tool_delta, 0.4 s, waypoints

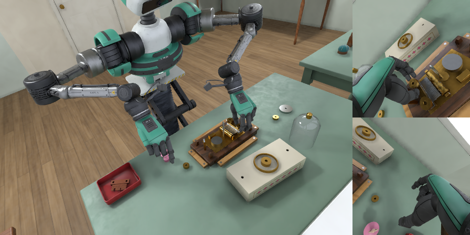R -127 525 458, -1 100 0, 57 0 -82, 54, tips 15 0 125, 15 94 125, 6 43 74, -10 40 66, -22 39 60. L 157 608 623, -1 100 0, -37 0 93, 27, tips 15 -26 124, 24 -68 125, 7 -67 125, -10 -41 65, -21 -40 59. Base. Camera 674, -11 64 76, 99 16 0

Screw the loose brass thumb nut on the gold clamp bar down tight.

R500500500500500500501t500500500i500500500m500500499r500500499l500500500 L500499500501500404501t500500500i500501500m500500500r500500500l500501501 B500500500
